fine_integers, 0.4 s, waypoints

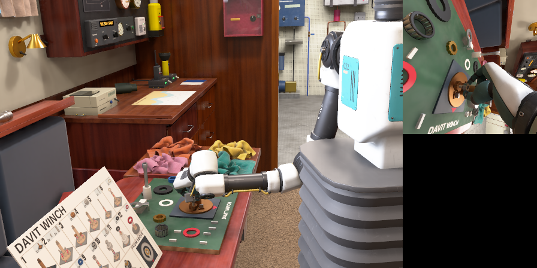R 414 -401 78, -31 -50 -81, 85 -53 1, 8, tips 15 31 125, 15 64 126, 7 44 68, -10 42 60, -21 40 55. Base. Camera 450 895 677, -5 -96 -28, -100 7 -4
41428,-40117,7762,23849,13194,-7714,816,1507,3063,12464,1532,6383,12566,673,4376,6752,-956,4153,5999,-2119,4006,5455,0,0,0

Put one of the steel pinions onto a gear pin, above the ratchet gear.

41500,-40065,7362,23978,13374,-7801,0,1506,3643,12363,1611,5711,12407,669,4375,6762,-962,4157,6000,-2099,4020,5430,30,-75,1
